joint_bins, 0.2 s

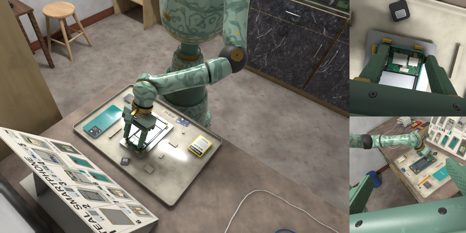R joints 50 45 -34 118 -88 70 -47, 405 -69 436, 4 95 -30, 99 -7 -10, 110. L joints 29 46 -38 80 57 -75 -115, 510 422 39, 36 15 -92, 38 -93 0, 57. Torso joints 452. Camera 662 890 748, -36 -53 -77, -86 50 6

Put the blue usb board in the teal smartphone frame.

127 128 128 128 128 128 128 255 125 130 135 136 131 119 131 144 129
